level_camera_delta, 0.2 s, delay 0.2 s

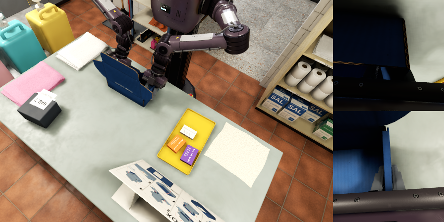R -191 869 731, -25 87 -43, -86 0 51, 13. L -11 863 623, -27 86 -44, 86 1 -52, 34. Base. Camera 1749, 8 85 53, 100 -9 0

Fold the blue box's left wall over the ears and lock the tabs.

R500508499499500501499 L505501497500500500466 B500500501
